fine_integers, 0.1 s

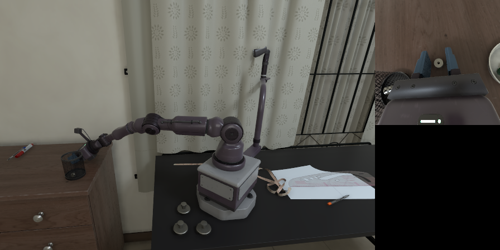R 653 305 97, 66 55 -50, 64 -77 0, 34. Camera -315 661 607, 58 -73 -36, -78 -62 1
65292,30457,9734,-23151,-8364,-13315,3382

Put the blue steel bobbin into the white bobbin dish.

65285,30463,9745,-23146,-8367,-13316,1182
